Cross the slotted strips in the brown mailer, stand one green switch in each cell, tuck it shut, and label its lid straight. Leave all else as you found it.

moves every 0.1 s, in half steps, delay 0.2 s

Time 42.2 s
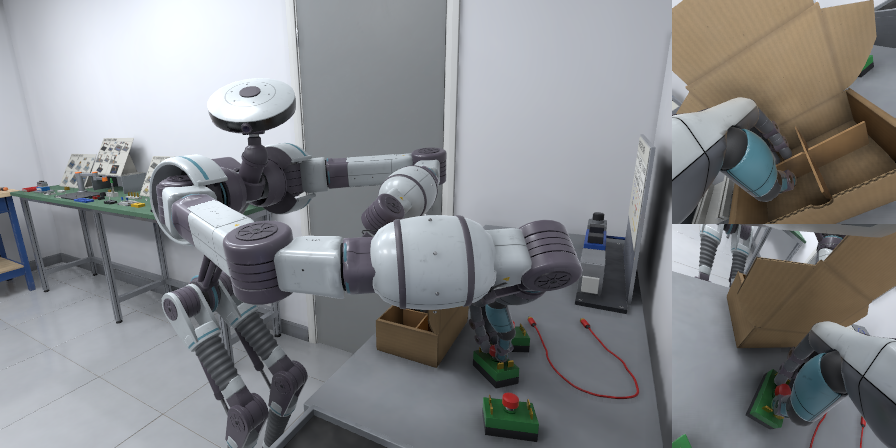C515 R569610419514599503476500597014t521537653i531572655m505572655e466560410 L552613466508599488414513549019t521462653i530423655m506423655e574547590

R498466497 L500456500t500501500i500499500m500499500
R492448489 L498448504t500503500i500497500m500497500
R483442478500502500500e490466490 L496452511
R471442457500506500500 L493452518
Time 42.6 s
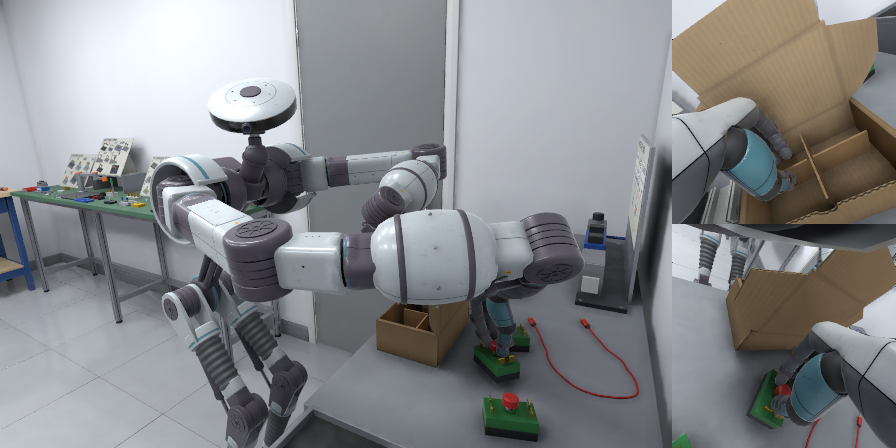C515 R569606418513599504476500597014t522537653i530572655m506572654e465558410 L552607466508599488414513549019t521462653i530423655m506422655e574544590

R456448441500512500500 L490450527502502499500
R443458430500518500500 L488446544502512499500e497466552
R434464427500520500500 L483440558502524499500
R425470436501518502500e419490461 L486438572502538496500
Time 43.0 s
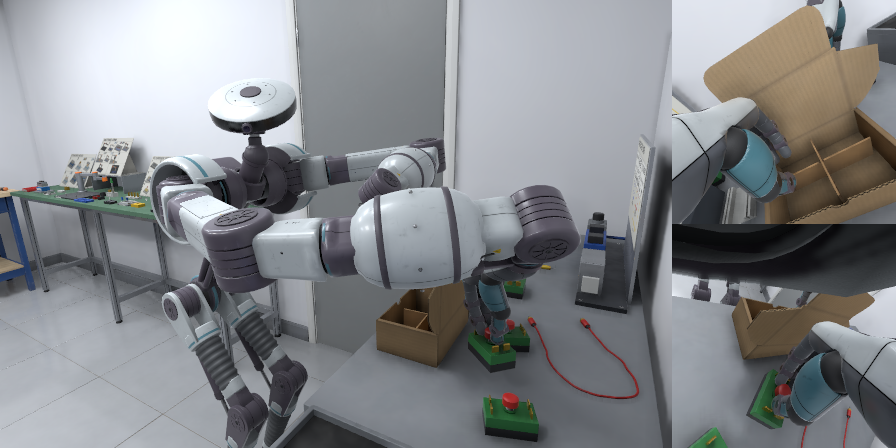C515 R563595410514599503481500598014t522537653i530572655m506572654e459552406 L551598470509599488414513550024t521464653i530420655m506420655e574539594

R422474448501518502500e414490462 L493440578501548494500
R421482464500520500500e404498462 L508444574502554496500
R420488480500520500500e397502465 L522450563502556496500
R419490498500520500500e395502469 L541454545502556496500
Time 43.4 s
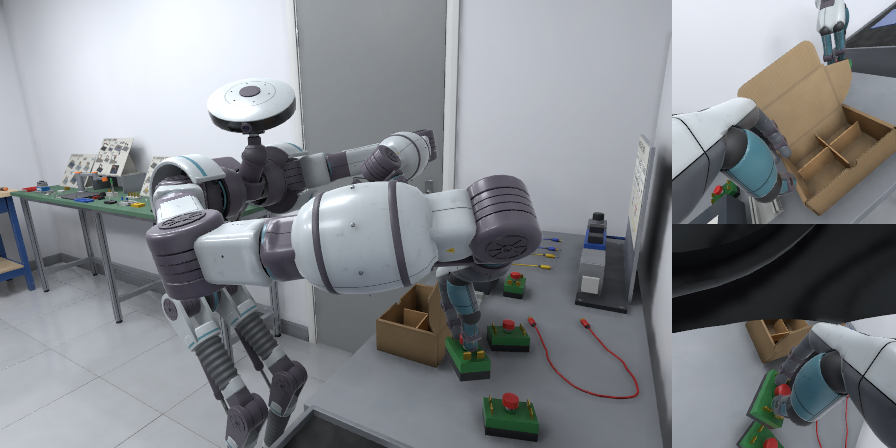C515 R545588395514599501497500600014t522537653i530572655m506571654e442550397 L548584486509599487434516573024t521464653i530420655m506420655e571533617

R424490514503520500500e399502475 L556456528502554496500
R432490533503520500500e404502482 L571462512501554494500
R443492547503520500500e413500487 L583470498499552496500
R456492562503518500500 L589478486500552497500
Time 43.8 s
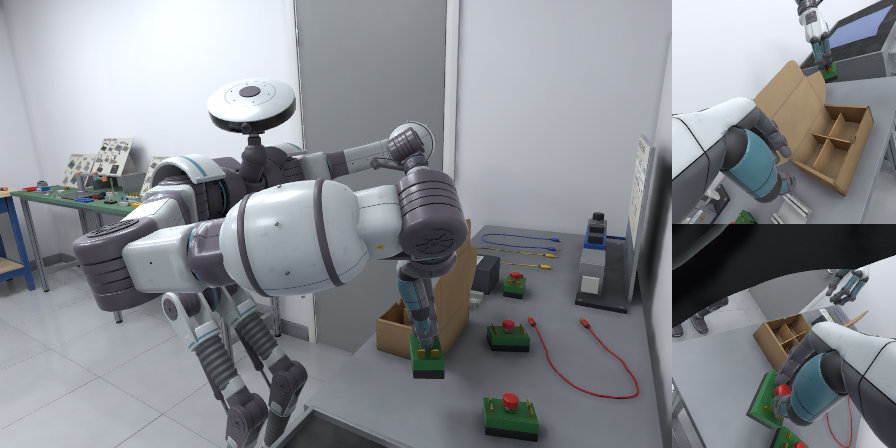C515 R529586396514599498512500599014t522537653i530572655m506571654e419551390 L557574495508599486469516594024t521464653i530420655m506420655e565533639

R468492574503518500500 L589482476502552496500
R483494585503520500500 L587488466501552494500
R500492594502522499500e474492499 L581496458501554494500
R523494598502522499500e503490500 L571504452502554493500
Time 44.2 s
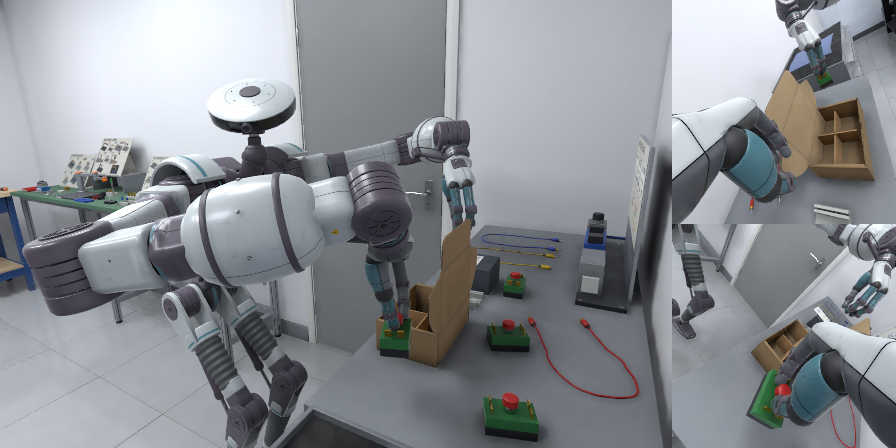C515 R520585410513599496527500596014t522537653i530572655m506571654e403551388 L575569491505599485508515599024t521464653i530420655m506420655e566536638

R543496595502522499500e528492501 L561510448501554492500
R559504586503520500500e550494503 L550518443501554492500
R570506575502520499500e558494504 L539526439504554492500
R568508559502518499500e558496507 L526534434504554492500e511512370
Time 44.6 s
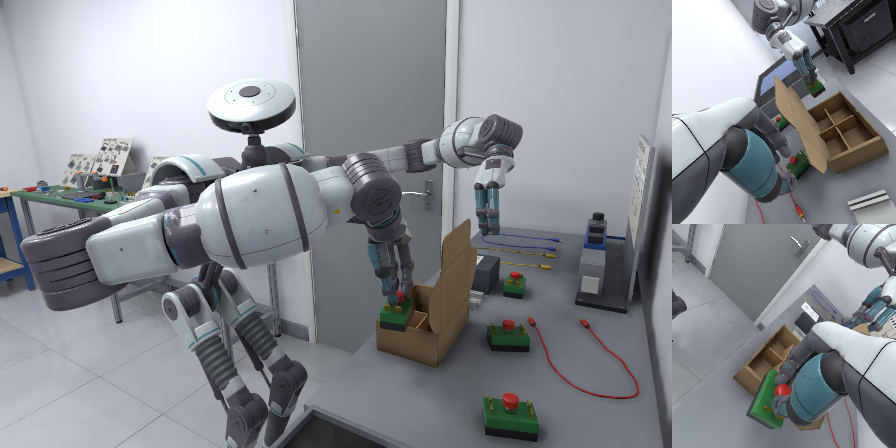C515 R525584430512599494543501590014t522537653i530572655m506571654e403549388 L589570481503599483547513587024t521464653i530420655m506420655e572541619

R559512546502514499500e553498508 L514542432503554490500e502512372
R548512534500510497500 L505544429503552490500e494510368
R536516525 L494554428503552490500e488512362
R529518516t501516495m500495498 L485560429503554490500
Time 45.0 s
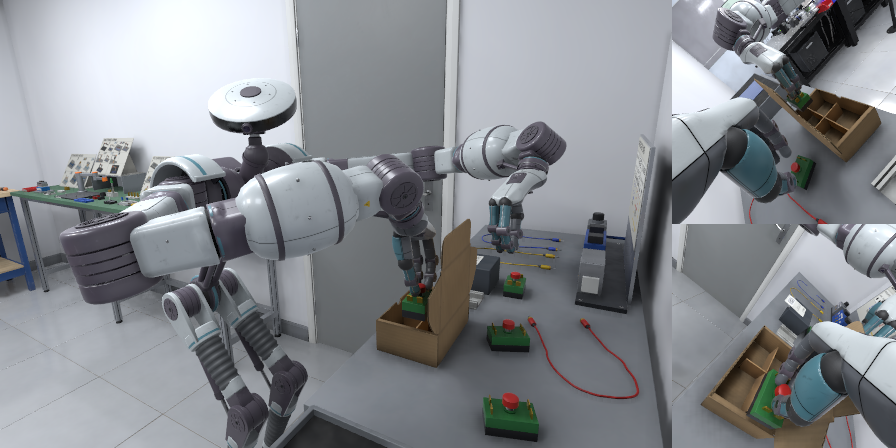C515 R539586441511599493553500585014t522537653i530572655m506571654e415547390 L595577467501599483579510561024t521464653i530420655m506420655e574545592

R521522512 L480562433503554490500
R512516506 L479564438504554489500
L478562447504554489500
L480558460503542490500e462506409
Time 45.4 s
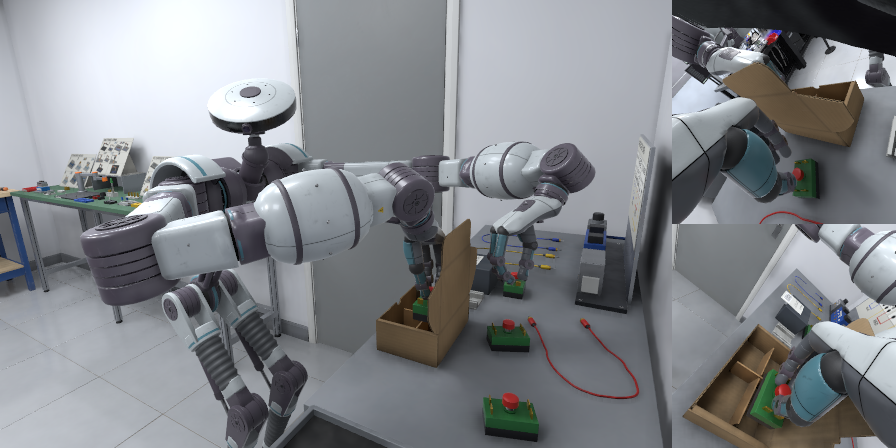C515 R544590445511599493554500584014t521537653i530572655m506572654e422549391 L592588454499599484595506530024t521464653i530420655m506420655e570549564

R498498501 L485552474504526492500
L494534489504512495500
hold
hold
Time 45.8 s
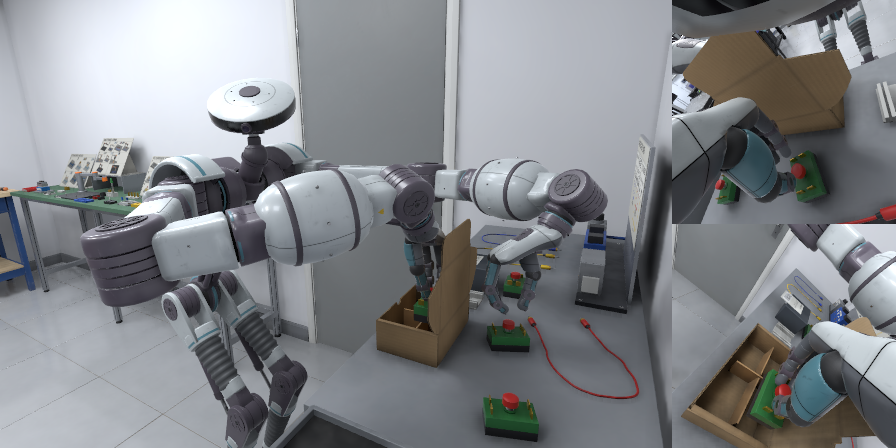C515 R544590445512599493554500584014t521537653i530572655m506572655e422549391 L587602445499599486600501498024t521464653i530420655m506420655e562552544

hold
L499500498
L499500498
hold
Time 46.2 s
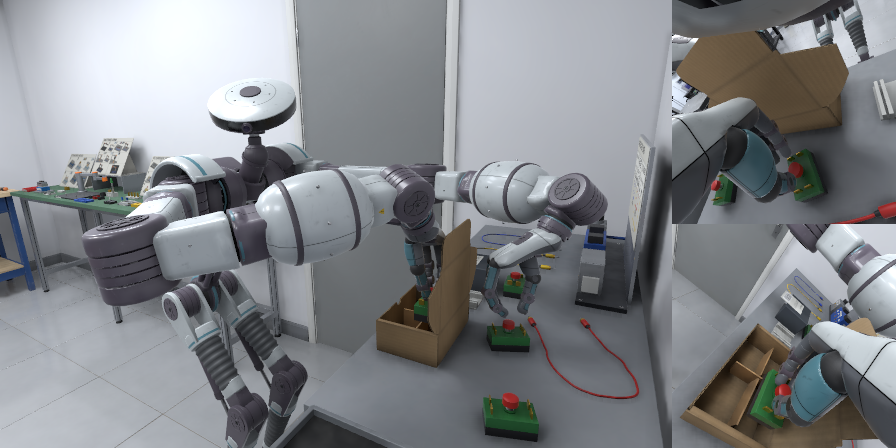C515 R544590445512599493554500584014t521537653i530572655m506572655e422549391 L588603445499599487600501498024t521464653i530420655m506420655e562553542

L500500500
hold
L499500498
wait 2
R503506498501502502500 L495510504
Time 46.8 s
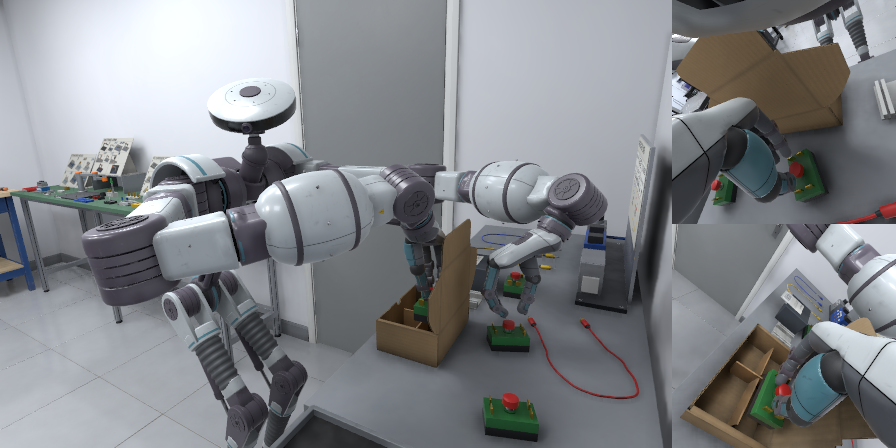C515 R544590445512599493554500584014t521537653i530572655m506572655e422549391 L588603445499599487600500498024t521464653i530420655m506420655e561553542

R506514495 L491520504
R509524496500502503500 L492526503
R508532497500502503500 L497524500
R502544499 L500524500
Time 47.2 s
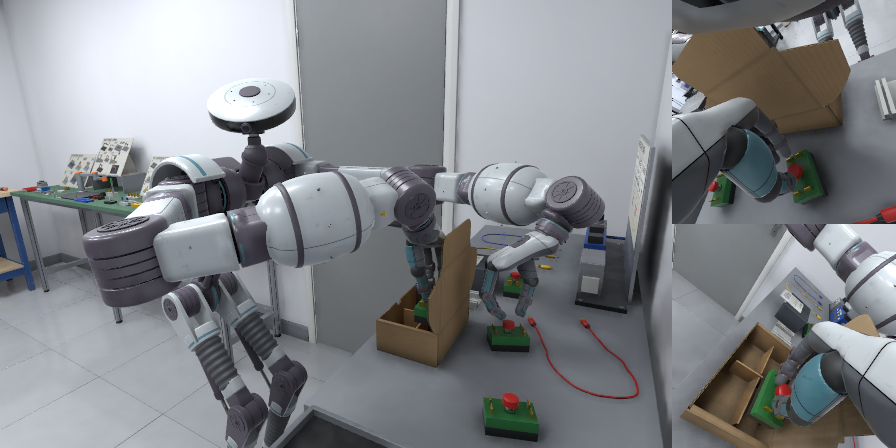C515 R545592444511599493555500584014t521537653i530572655m506572655e422550391 L586605445499599487600500498024t521464653i530420655m506420655e562554543

R497550500e497518500 L500522500
R494550502e494516499 L500516500
R495544504e494516499 L500510500
R495536504e494514499
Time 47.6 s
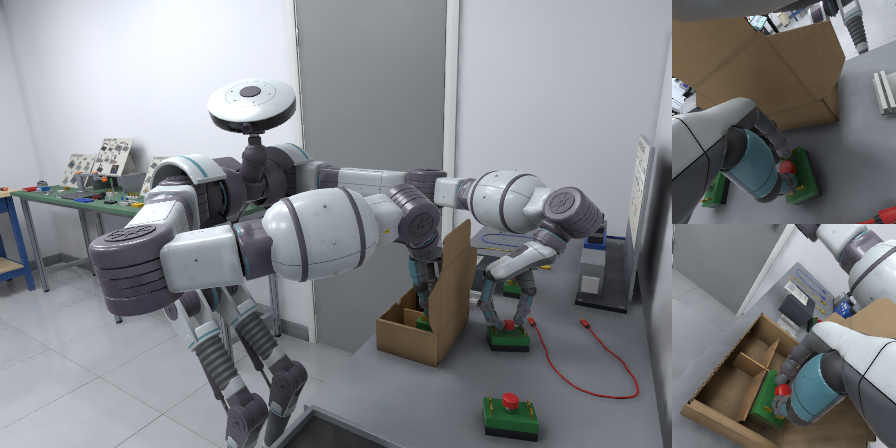C515 R546601444509599493556501583014t521537653i530572655m506572655e423554391 L586610445499599487600500498024t521465653i530420655m506420655e562557544

R498528501 Li500498500
R500516500 L500506500i500497500
hold
Lt501502501i500496501
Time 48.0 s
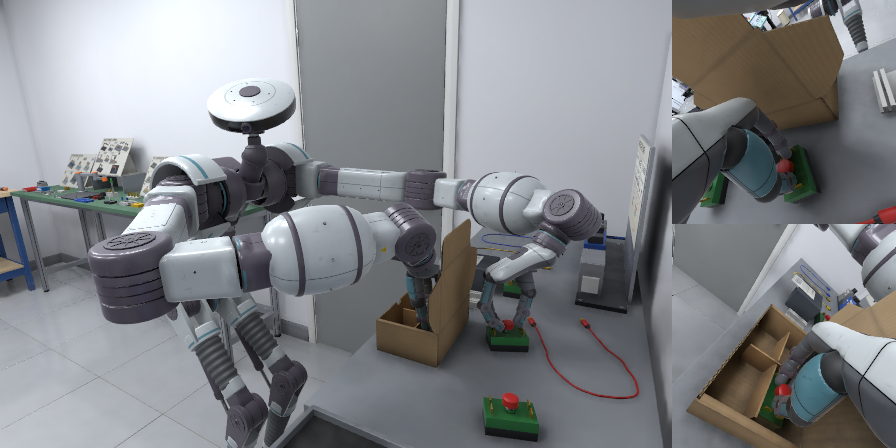C515 R545609444509599493556501583014t521537653i530572655m506572655e422557391 L586610445499599487600500498022t521463653i530422654m506420655e562558544

Rt501512497i500492498m500496499 Li500498501m500503500
Rt500504499i500497499m500499499 Li500502501m500506500
Rt500499500i500501500m500501500 Lt500502500i500503500
Li500504500m500506499
Rt500499500i500501500m500501500 Li500505500m500506500
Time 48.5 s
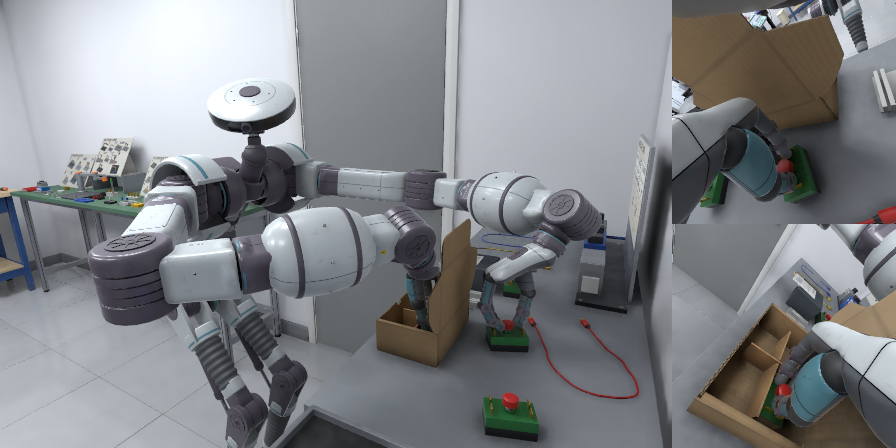C515 R545609444510599493556501583014t521537653i530572655m506572655e422557391 L586611445499599487600500498021t521463653i529422654m506421655e562558544

Rt500499500i500501500m500501500 Li500499500m500505500
Rt500496500i500503500m500503500 Lt501500500i500501500m500500499
Ri500504500m500504500 Lt501493499i500503499m500500499
Rt500495500i500502500m500503500 Lt502487497i500508498m500502498
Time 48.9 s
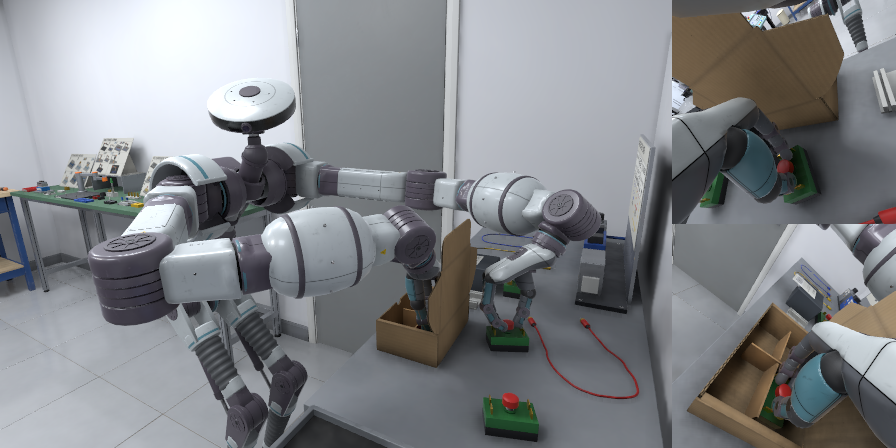C515 R545609445510599493556501583017t521536653i530574655m506573655e422557391 L586611445500599487600500498017t521464653i529425655m506428655e562558544

Rt501495500m500501500 Lt502484496i500511496m500505498
R502498499i500501500 L500500500
R499478498i500502500 L500484500m501506498
R499458498t500496501 L502466503t501487497i500509497m501504498
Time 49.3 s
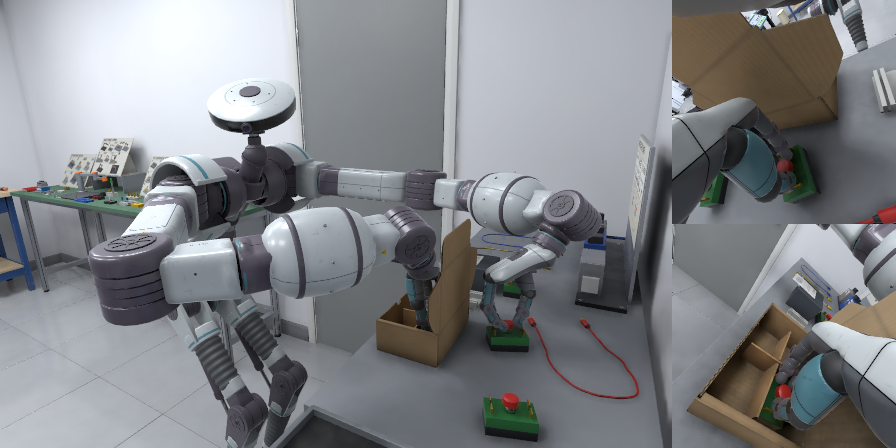C515 R545609445509599493556501583021t521534652i530575654m506577655e422557391 L586611445500599486600500498015t521462652i530426655m506428654e562558544

R497450500t500500501i500503500m500502500 L507450512t501489498i500508498e506472511
R494456499t500503501i500503500m500504500 L514448522500498500500t501490498i499507498m500503499e508470521
R488462497t500504500 L528448541500494500500t501488497i499508498m500504499e519470538
R481464492t500504500 L537452557500488500500t502486496i499509497m500505498
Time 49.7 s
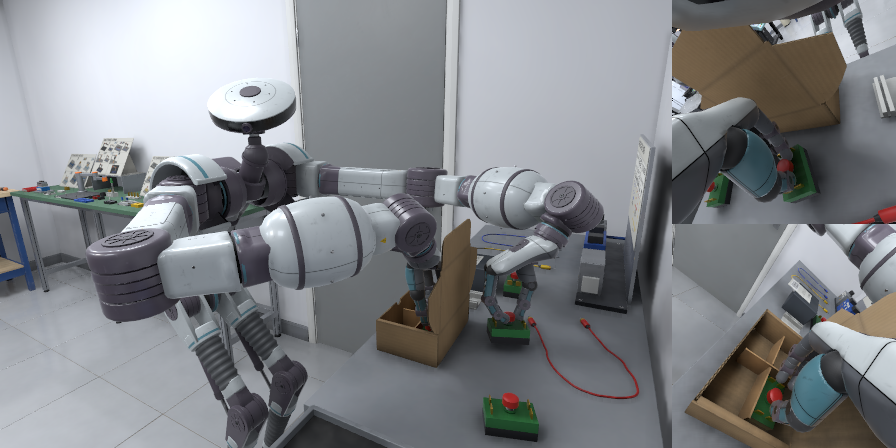C515 R544602444510599493556500583027t521530653i530577654m506577655e422554391 L587605446499599487600500498015t521462653i530426654m506428654e563555545

R467466482501502502500t500503500e465482493 L546458573500482500500t502485495i500511496
R452466476500506500500e450480493 L549462583498480501500
R435468466500514500500e423484490 L545468591500478503500t502485496
R425472453500522500500e407486492 L538470594501478502500
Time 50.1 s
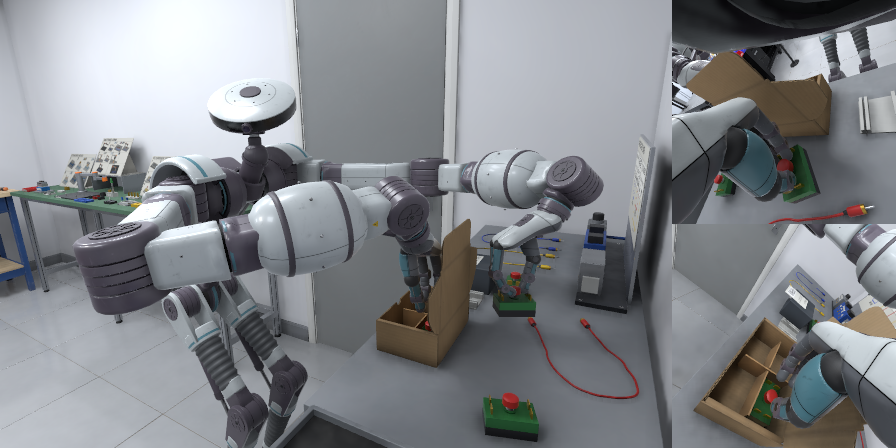C515 R540595442509599493556500583025t522534653i530580654m506580655e417551390 L594595457501599487600500507014t521462653i530426655m506428654e568550557

R424478437500526500500e399490495 L526472593500478500500
R429482428500526500500e400492499 L515470591500476500500
R443490420501528502500 L498474588501474502500
R463490413498530501500 L484470582500472503500
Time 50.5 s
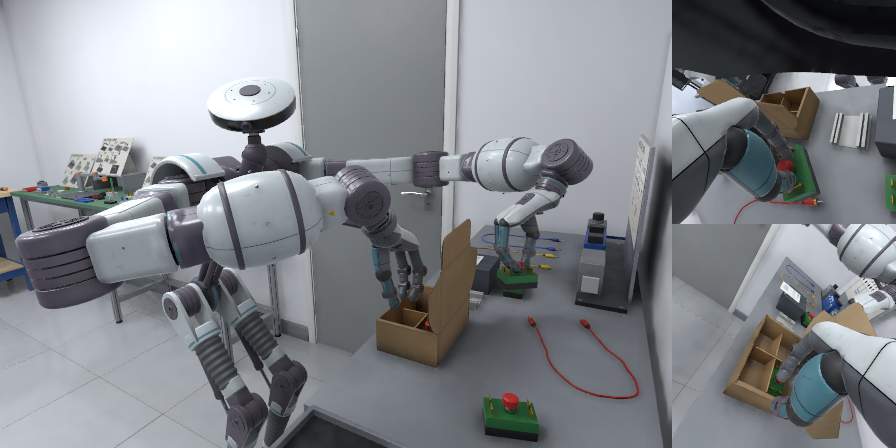C515 R525588432509599491567500574024t522535653i530580654m506580655e398548388 L603588477504599486597500523014t521462653i531426654m506429654e573547580

R482496412498530501500 L464480569500472503500
R501496414500530500500 L450480557500472503500
R518500420498530501500 L437484539500472503500e489494596
R532504426498530501500e513492498 L429492522500472503500
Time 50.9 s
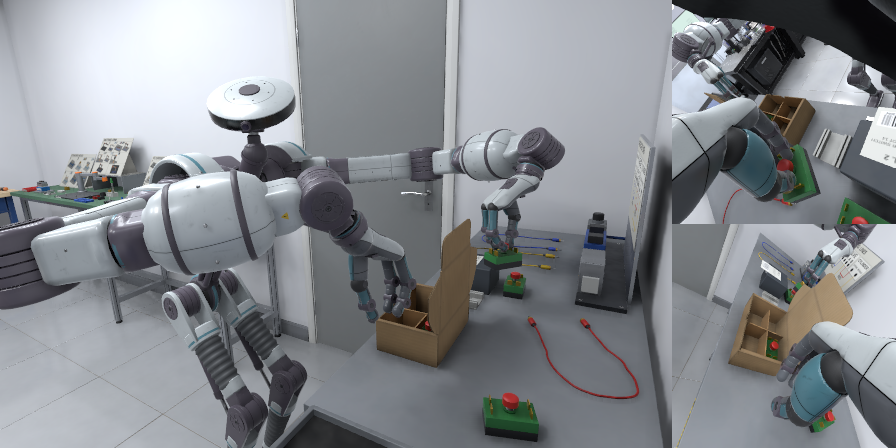C515 R516586414507599490582500558024t522535653i530580654m506580655e383548389 L600583494506599488591500542014t521462653i531426654m506429654e574547605

R550508436497532500500 L421498504500474503500
R565510444496532498500 L418500486498472501500
R581520455497530500500 L418506466498472501500
R592522459497528500500e580496498 L422510448500472503500e499488496
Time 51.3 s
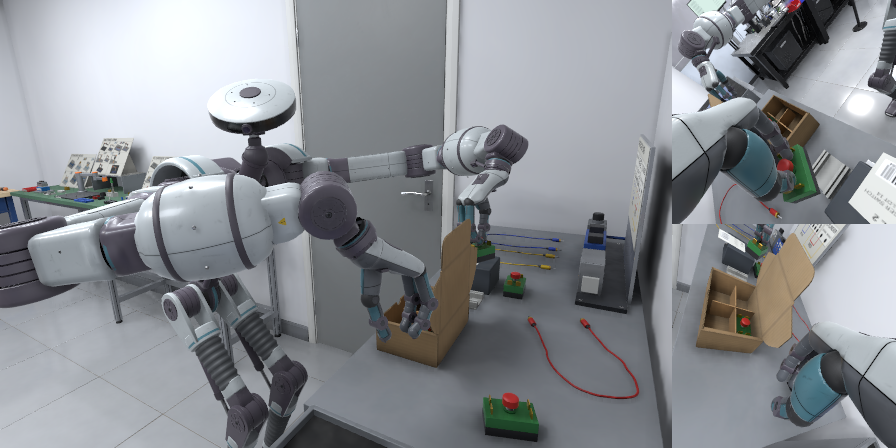C515 R522587398504599489593500537024t522535653i530580654m506580655e386547389 L585581500509599489580500560014t521462653i531426654m506429654e572546622

R599524466496526498500e588496502 L429510431500472503500e505486474
R601526472496524498500e591496505 L438510419498472501500e508486457
R596528478498522497500e589500509 L448512414498474501500e511488444
R590526483498520497500 L463510413497474500500e508482434
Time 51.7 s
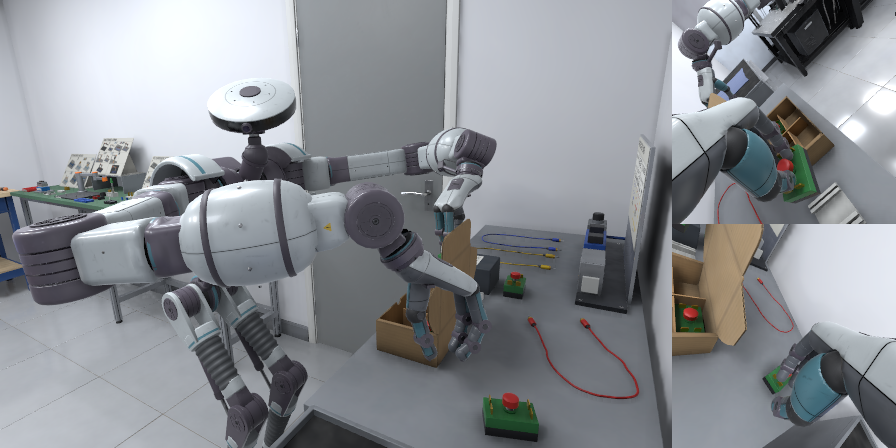C515 R540591389501599488599501517024t522535653i530580654m506580655e402547388 L569582490510599492565500576014t521462653i531426654m506429654e572544622

R573530488496520498500 L473510423497478500500e506482441
R557528493496518498500 L482512436497482500500
R539528496498512497500 L489514451497488500500
R526528501498508497500 L491516462
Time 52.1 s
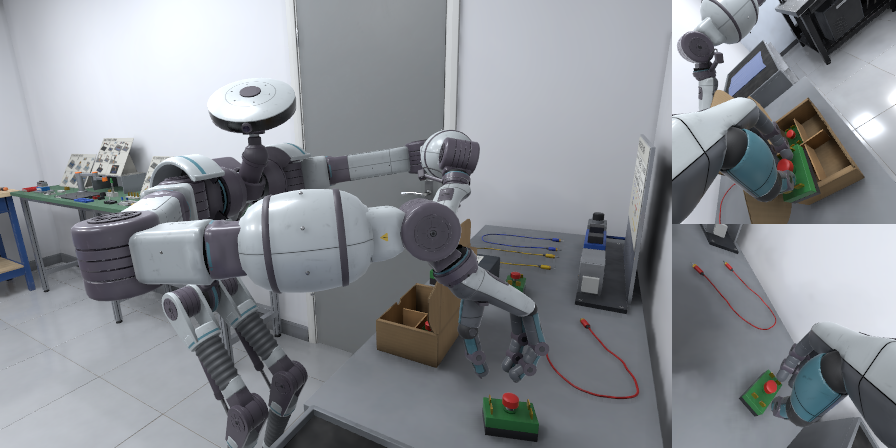C515 R558597384499599488600501501024t522535653i530580654m506581655e420547391 L560585473511599494549500587014t521462653i531426654m506429654e573540609

R513520500497506500500 L496518471
L499520478
L499514488
hold
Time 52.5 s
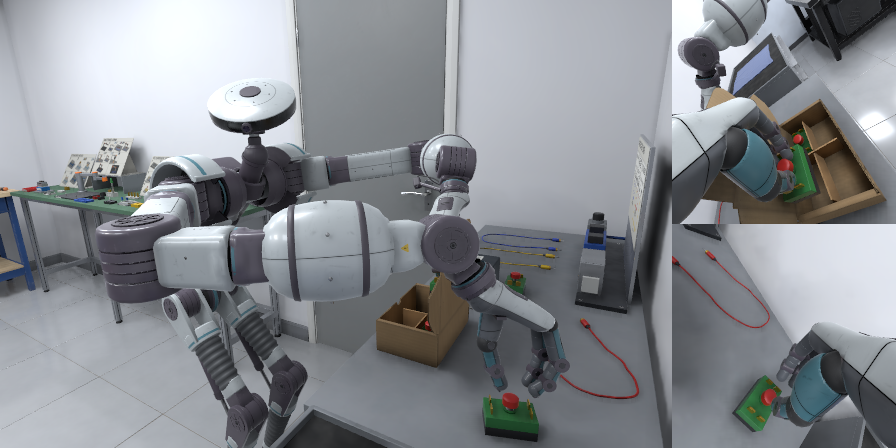C515 R564602383499599487600500493024t522535653i530580654m506581655e426549392 L558589464512599494545500589014t521462653i531426654m506429654e574541602

hold
hold
hold
hold
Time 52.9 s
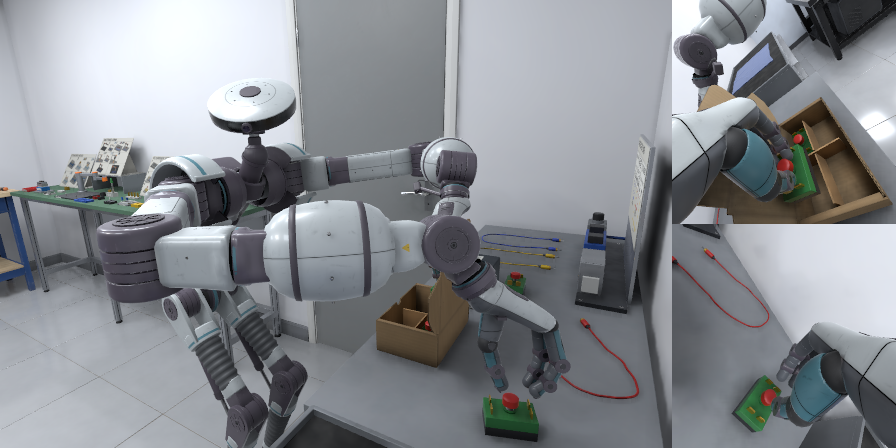C515 R564602383499599486600500493024t522535653i530580654m506581655e426549392 L558590463512599493545501589014t521462653i531426654m506429654e574542601

hold
L501498502
hold
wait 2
R496508505500506500500 L500508500501500502500
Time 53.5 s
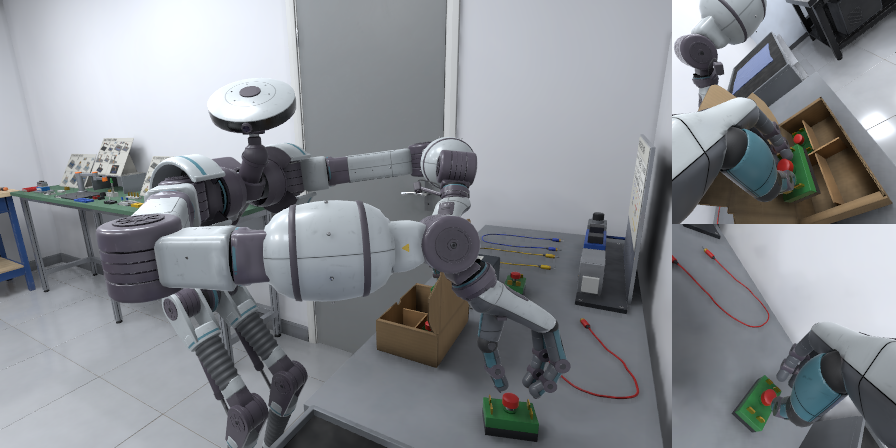C515 R564602383499599486600500493024t522535653i530580654m506581655e426549392 L558590463512599493545501589014t521462653i531426654m506429654e574542601

R493516510502512499500 L503518500502498503500
R494524509 L504528502502498503500
R498526504500504500500 L503536500e500508497
R498524501 L501546502
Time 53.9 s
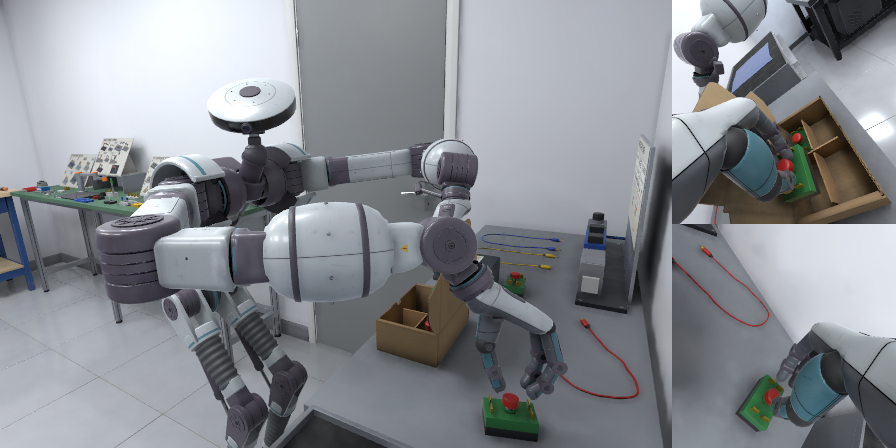C515 R564604385499599487599500489024t522535653i530580654m506581655e425549392 L558592463511599494544500590014t521462653i531426654m506429654e574543601

R500520500 L498550501
R499516498 L497550502
R500512500 L497544502
L498538501
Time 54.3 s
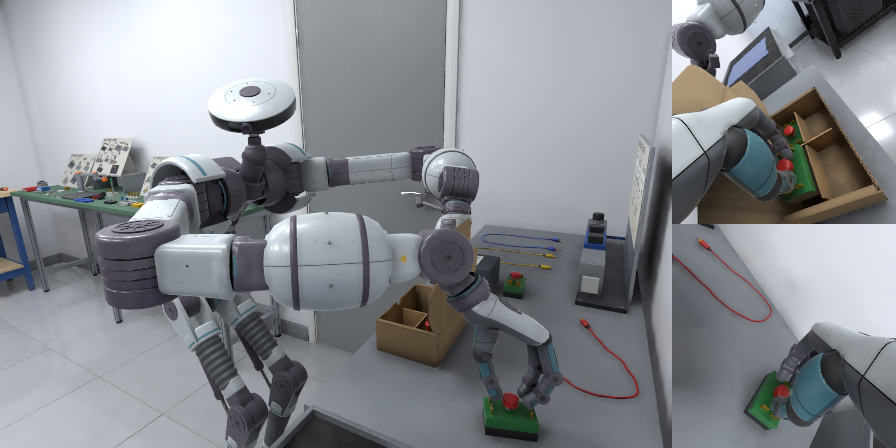C515 R563608385499599487599500487024t522535653i530580654m506581655e425551392 L559600464510599495544500590014t521462653i531426654m506429654e574547601

Ri500499500m500499500 L500528500t502488497i499508498m500504499
Ri500496500m500495500 L500516500t501496499i500503499m500501499e500500500
L500506500t500501500i500499500m500499500
Ri500496500m500496500
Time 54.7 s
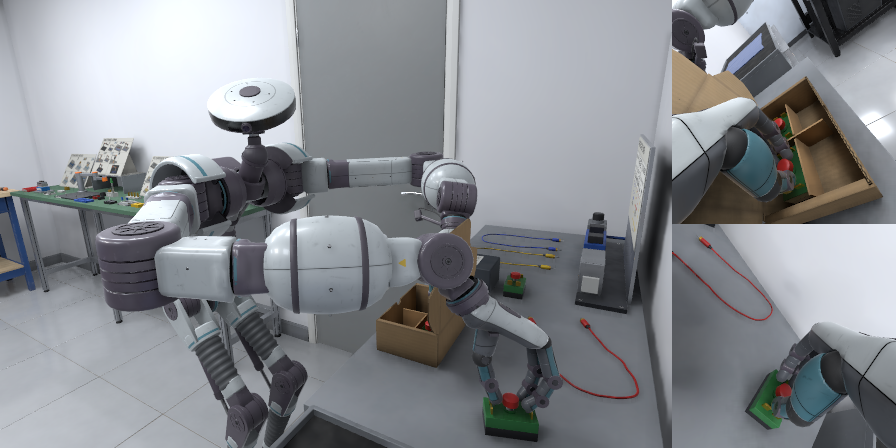C515 R563610385499599487599499487023t521536653i530579654m506580654e425552392 L558610464510599495544500590014t521462653i531426654m506428654e575551601

Rt500499500i500496500m500495500 L500504500501500502500t500501500i500499500m500499500
Ri500496500m500495500 Lt500502500m500499500
Ri500496500m501500500 Lt500504500i500497500m500497500
Rt501506499i500498499m500500499 Lt500505501m500496500
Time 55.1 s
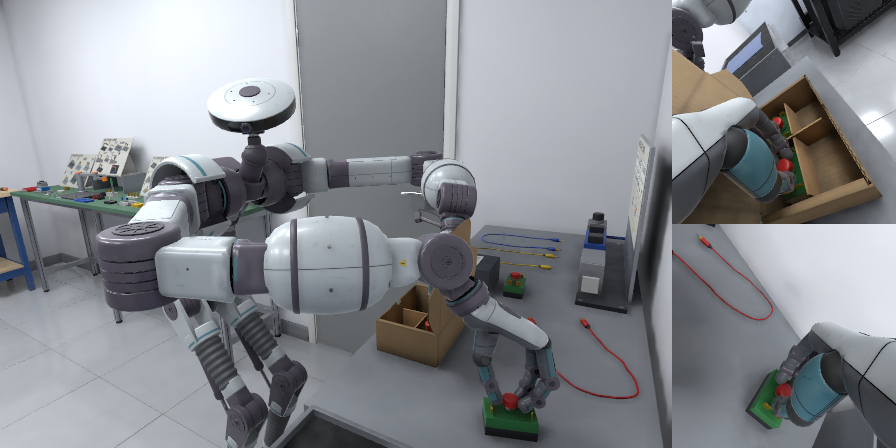C515 R563610385499599487599500487018t521536653i530575654m506575654e425552392 L558610464510599495544500590016t521463653i531425655m505427654e575550601

Rt502513497i499496498m500499498 Lt500506501
Rt502518496i499492497m500495498 Li500497500m500499500
R502498499t501511498i500495498m500497499 L500498500t500507501
R500482500i500494498m500496499 L501480502i500496500
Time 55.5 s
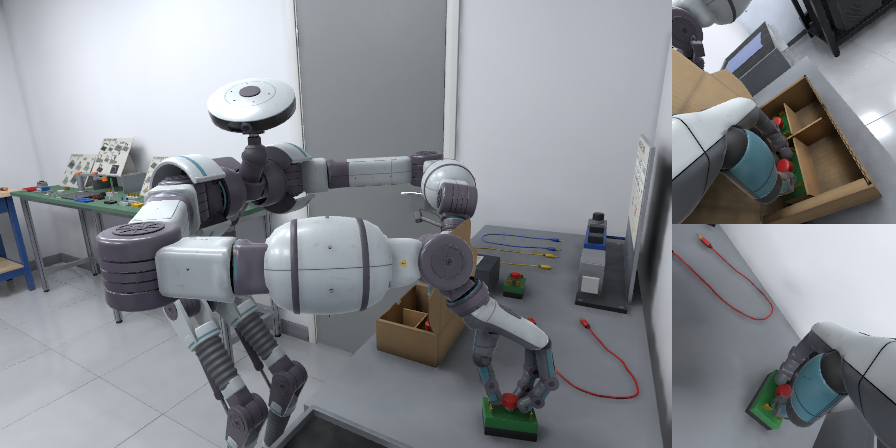C515 R563610385498599487599500487016t521537653i530573654m506574654e425552392 L558610464510599495544500590019t521463652i531424654m505423654e575550601

R496462501500498500500t501509498e492480499 L501458502t500507501
R482444503500490500500t501510497i499493498e485474496 L500450503t500502500
R466436505500482500500e465476493 L498454507t500497500m500496500
R446436511500472500500t501512496i500492497m501495498 L498462511t500495500
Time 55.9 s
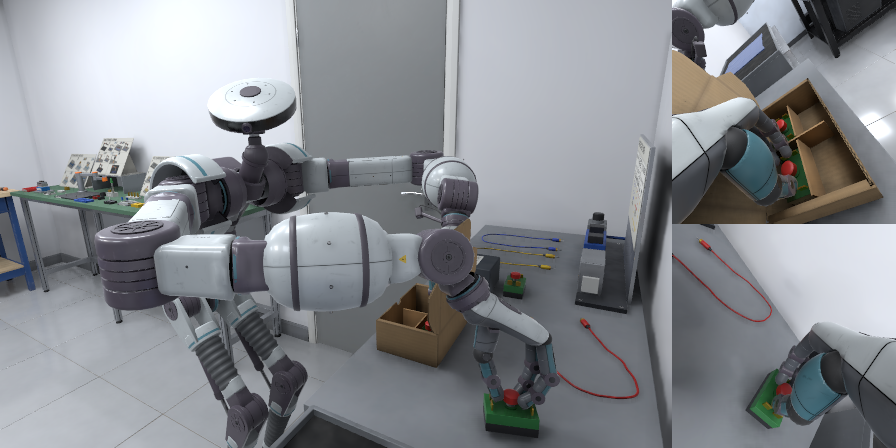C515 R563607385499599487599500488015t521538653i530574654m505574654e424550391 L558606464509599495544500590027t521469653i531420654m505424654e575549601

R426440515500464500500t501513496i500491497 L499466516t500495500
R413446520500462500500t501514496i500490497m501494498 L499470526i499500501
R406452525503462500500i499491497 L497470537502502499500
R402460533504462502500e416496495 L497470557e494486552
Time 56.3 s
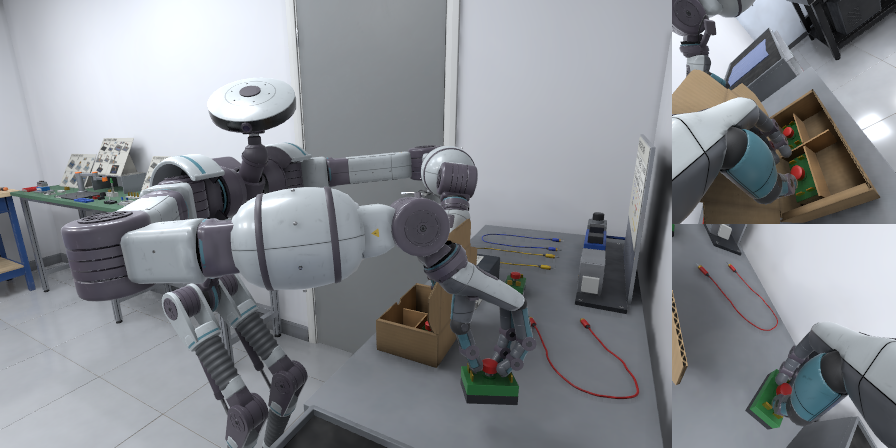C515 R552594387501599486600500507014t521538653i530573654m506574654e413547389 L558598466510599495544500590026t521466653i531420654m505420654e574545603

R404466539501460502500e422494498 L502474573500504500500e491492572
R413470547501458502500e434500502 L513478585500506500500e488498581
R425476556502456503500e450504503 L527482587500506500500e485504581
R441484561502452503500e468504501 L550486577500508500500e484504569
